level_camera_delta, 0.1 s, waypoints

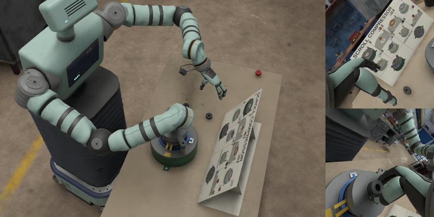R -3 1204 849, 1 100 0, -12 0 99, 32, tips 13 17 105, 18 62 105, 3 61 105. L 151 1193 994, 0 100 0, -84 0 55, 78, tips 13 6 105, 18 -85 105, 4 -84 105. Base. Camera 1367, -3 79 61, 100 4 0

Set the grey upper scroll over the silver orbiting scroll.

R500506500500500500485t503529490i499480494m501492498 L499499500500501500501t500500500i500500500m500500500 B500499500
